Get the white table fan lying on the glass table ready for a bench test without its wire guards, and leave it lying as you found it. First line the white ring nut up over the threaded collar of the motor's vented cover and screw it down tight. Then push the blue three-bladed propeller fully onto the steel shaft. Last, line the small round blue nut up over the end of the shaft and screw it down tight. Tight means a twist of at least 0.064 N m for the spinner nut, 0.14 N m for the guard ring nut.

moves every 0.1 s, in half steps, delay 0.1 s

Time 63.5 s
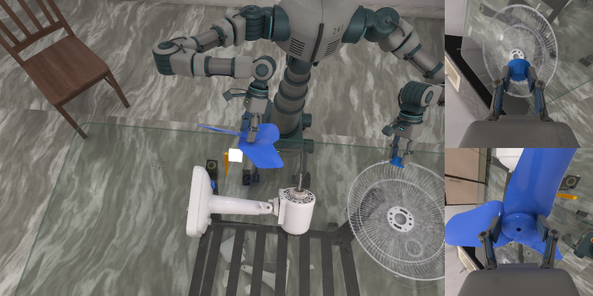C564 R520719366479578441477555580068e457689418 L639731351502582443459553574032e701724414

R606508482496486501500e577492427
R604514481496486501500e577494435
R600524481494482499500
R594532481494480499500
R578536482494480499500
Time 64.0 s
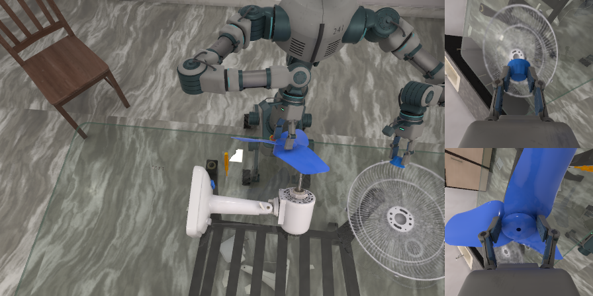C564 R546724361486576436467557575068e474688403 L639731351502582443459553574032e701724414

R559536484494482499500
R534536485497488497500
R513532486
R499530485
R497528487
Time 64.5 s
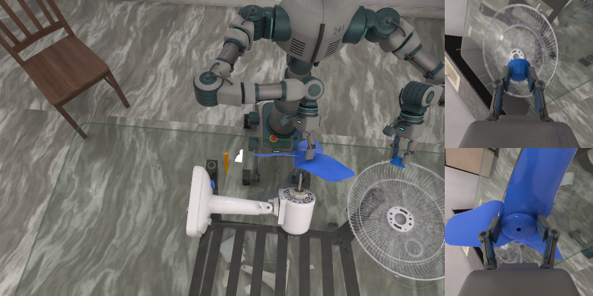C564 R560735355494574433459560569068e484695397 L639731351502582443459552574032e701724414

R496518491
R497510493
R497504495
R497504495
hold
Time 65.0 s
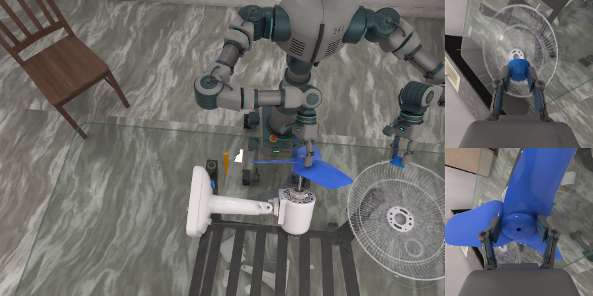C564 R560740353494574433459560569068e484698397 L639731351502582443459553574032e701724414

hold
hold
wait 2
R495498503
hold
hold
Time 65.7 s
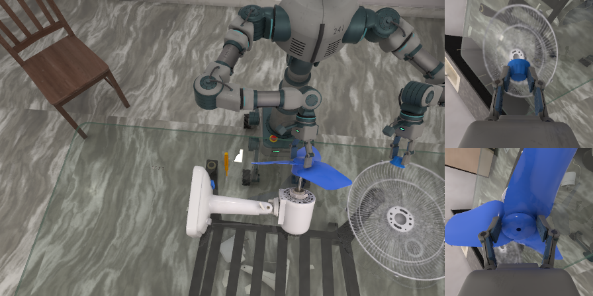C564 R560740352494574432459560569068e483698397 L639731351502582443459552574032e701724414

R497496503
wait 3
R495496503498498500500
R494498501
R494502499
R497504497
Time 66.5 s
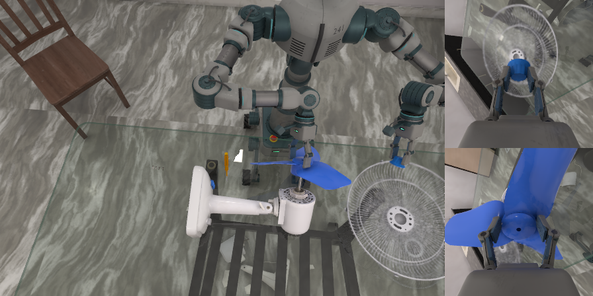C564 R559741352495573432458560568068e482698397 L639731351502582443459553574032e701724415

R499504496
R499506496
R497496503
hold
hold
